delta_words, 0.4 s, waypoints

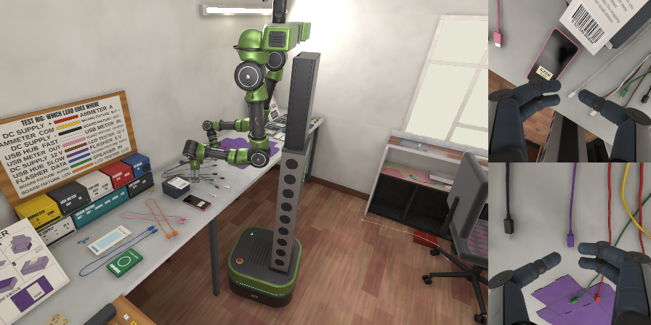R -188 904 1582, 0 100 4, -45 -4 89, 22, tips 0 -20 129, 12 19 130, -12 19 130. L -250 833 1229, 2 100 -4, -2 4 100, 23, tips 0 21 129, 12 -20 131, -12 -20 131. Base. Camera 1757, 1 50 86, 100 -2 0

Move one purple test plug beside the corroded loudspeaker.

R left 3 down 59 away 3 cw 4t500500499i500500500m500500500 L right 0 open 1t500500500i500499500m500500500 B500500500
